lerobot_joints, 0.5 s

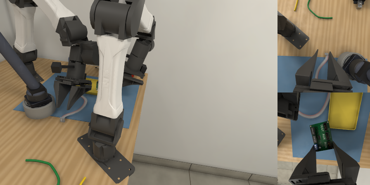R joints 27 8 110 68 73 64, 247 -106 78, -23 20 -95, 62 79 1, 54. L joints 77 19 104 45 63 110, 35 -118 76, -41 -29 -87, -50 86 -5, 34. Camera -154 -595 450, 63 56 -54, 70 -70 10
{"right_j1.pos": 27.4, "right_j2.pos": 8.3, "right_j3.pos": 110.3, "right_j4.pos": 68.4, "right_j5.pos": 73.5, "right_j6.pos": 64.3, "right_grip.pos": 72, "left_j1.pos": 77.4, "left_j2.pos": 18.5, "left_j3.pos": 103.6, "left_j4.pos": 45.3, "left_j5.pos": 62.5, "left_j6.pos": 109.7, "left_grip.pos": 45}

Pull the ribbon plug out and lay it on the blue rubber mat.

{"right_j1.pos": 41.0, "right_j2.pos": 15.5, "right_j3.pos": 104.2, "right_j4.pos": 63.0, "right_j5.pos": 71.2, "right_j6.pos": 81.4, "right_grip.pos": 66, "left_j1.pos": 77.4, "left_j2.pos": 17.0, "left_j3.pos": 99.1, "left_j4.pos": 53.4, "left_j5.pos": 62.5, "left_j6.pos": 109.8, "left_grip.pos": 45}
